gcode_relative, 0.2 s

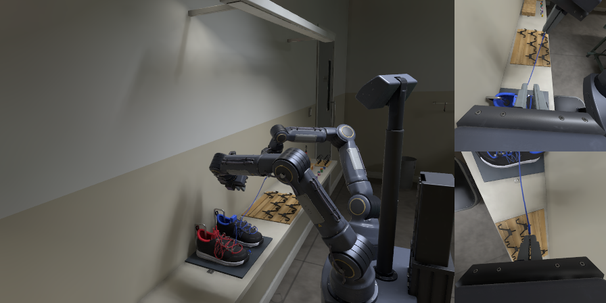R 497 -208 267, 31 -19 -93, 94 -8 33, 2. L 539 7 262, 0 -74 -67, -100 -1 0, 12. Base. Camera -37 1133 719, 48 -85 -23, -87 -48 -4

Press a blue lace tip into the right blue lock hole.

T1 G91 G1 X3.6 Y10.9 Z-6.5 A6.7 B1.1 C1.3 S0.1
T2 G91 G1 X-0.1 Y-3.0 Z-2.3 A0.0 B0.0 C0.0 S15.0
